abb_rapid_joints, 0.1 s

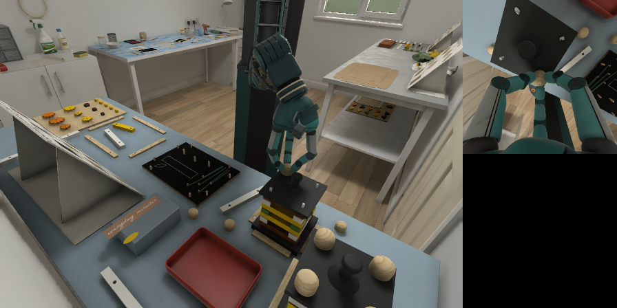R joints -8 4 118 33 -89 132, 433 115 158, 12 4 -99, -45 -89 -9, 18, tips 0 -17 153, 14 8 153, -15 9 153. Torso joints 799. Base. Camera 900 75 501, -80 -17 -58, -23 97 3
MoveAbsJ [-8.4,3.8,117.6,32.7,-88.6,132.4], vmax, fine, tool0;
g_MoveTo 17.6;
Set_thumb [0.0,-17.2,152.8];
Set_index [14.4,8.3,152.8];
Set_middle [-15.0,8.7,152.7];
Set_torso [798.6];
Set_base [0.0,0.0,0.0];

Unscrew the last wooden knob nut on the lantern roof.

MoveAbsJ [-6.2,9.0,110.9,42.9,-104.1,109.6], vmax, fine, tool0;
g_MoveTo 2.6;
Set_thumb [0.0,-11.7,151.3];
Set_index [14.1,8.1,151.7];
Set_middle [-9.5,5.7,150.7];
Set_base [0.2,0.0,0.0];
